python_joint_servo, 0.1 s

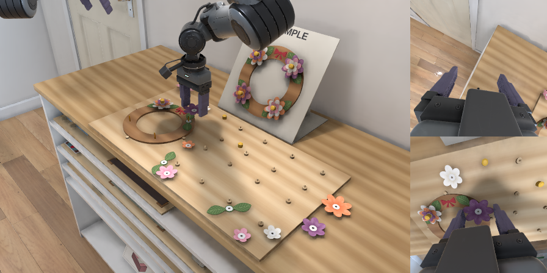R joints 6 40 -49 104 -65 -57 133, 254 -200 76, 0 0 -100, -30 -95 0, 66. L joints 5 2 29 99 -53 -75 24, 508 381 222, 45 0 -89, 0 -100 0, 94. Torso joints 786. Base. Camera -539 -684 612, 72 40 -57, 49 -87 0
right.servo_j([0.101, 0.698, -0.859, 1.808, -1.139, -0.998, 2.329])
right.gripper.move(0.066)
left.servo_j([0.092, 0.030, 0.515, 1.729, -0.919, -1.310, 0.428])
left.gripper.move(0.094)
torso.move(0.786)
base.move(0.000, 0.000, 0.000)

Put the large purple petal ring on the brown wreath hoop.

right.servo_j([0.109, 0.648, -0.886, 1.762, -1.100, -1.024, 2.300])
right.gripper.move(0.064)
